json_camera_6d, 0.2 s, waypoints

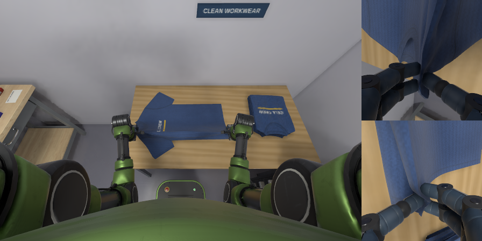R 316 73 938, 0 -1 100, -1 -100 -1, 0, tips 0 -6 142, 12 7 144, -12 8 144. L -296 76 936, -1 -1 100, 1 100 1, 0, tips 0 8 142, 12 -9 145, -12 -8 145. Base. Head 0 62. Camera 1003, 0 -47 -88
{"right": {"position": [0.316, 0.073, 0.938], "rotation": [-1.000, 0.009, -0.005, -0.009, -1.000, -0.007], "gripper": 0.000, "thumb": [0.000, -0.006, 0.142], "index": [0.012, 0.007, 0.144], "middle": [-0.012, 0.008, 0.144]}, "left": {"position": [-0.296, 0.076, 0.936], "rotation": [1.000, -0.006, 0.009, 0.006, 1.000, 0.007], "gripper": 0.000, "thumb": [0.000, 0.008, 0.142], "index": [0.012, -0.009, 0.145], "middle": [-0.012, -0.008, 0.145]}, "base": [0.000, 0.000, 0.000], "head": [0.000, 1.083]}

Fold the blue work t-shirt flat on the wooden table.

{"right": {"position": [0.316, 0.060, 0.920], "rotation": [-1.000, 0.009, -0.004, -0.009, -0.996, -0.093], "gripper": 0.000, "thumb": [0.000, 0.017, 0.127], "index": [0.012, -0.012, 0.134], "middle": [-0.012, -0.012, 0.134]}, "left": {"position": [-0.297, 0.063, 0.919], "rotation": [1.000, -0.007, 0.009, 0.006, 0.996, 0.093], "gripper": 0.000, "thumb": [0.000, -0.017, 0.126], "index": [0.012, 0.012, 0.134], "middle": [-0.012, 0.012, 0.134]}, "base": [0.000, 0.000, 0.000], "head": [-0.001, 1.083]}
